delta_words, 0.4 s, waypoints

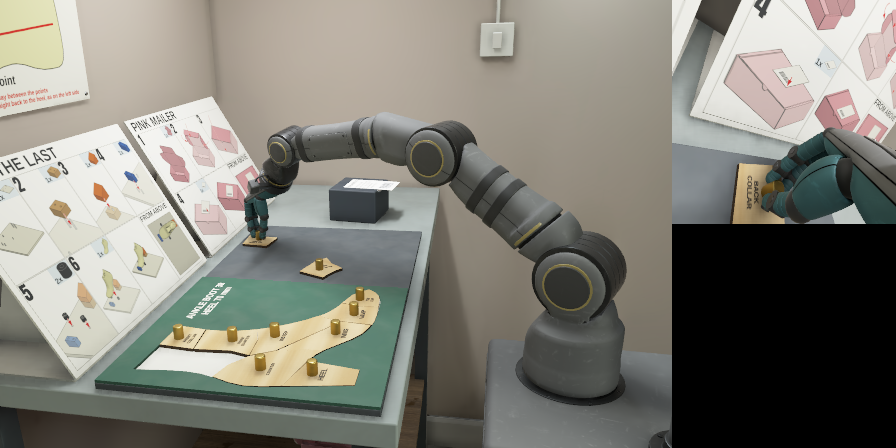R -167 395 1186, 0 100 -1, -62 0 78, 6, tips 12 29 105, 21 48 106, 5 48 106. Base. Camera 1244, -1 31 95, 100 3 0

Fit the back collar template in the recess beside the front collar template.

R left 2 up 28 near 11 cw 1 close 6t501509498i499494498m500498499 B501500500
